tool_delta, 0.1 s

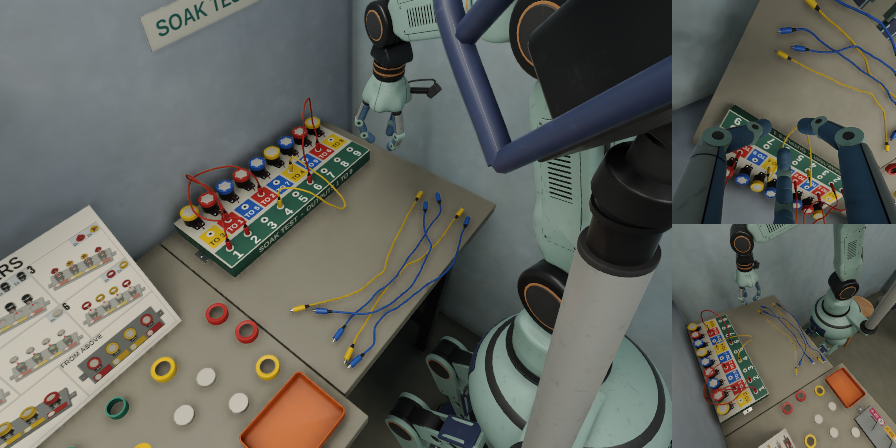R 88 594 751, 0 100 2, -55 2 -83, 36, tips 0 -25 146, 23 13 147, -23 13 147. Base. Camera 781, -2 76 65, 100 3 0

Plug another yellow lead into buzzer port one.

R531482541501501496500t500499499i501500500m500500500
